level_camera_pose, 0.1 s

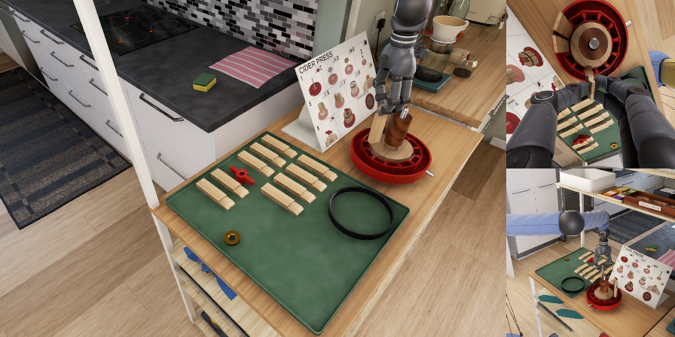R 370 508 783, 3 100 -2, 24 -3 -97, 5, tips 0 -14 176, 15 14 178, -15 13 178. Base. Camera 736, -1 69 72, 100 1 0
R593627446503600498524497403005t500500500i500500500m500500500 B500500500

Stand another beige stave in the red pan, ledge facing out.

R593629456503600499556497417000t500514494i500490496m500490496
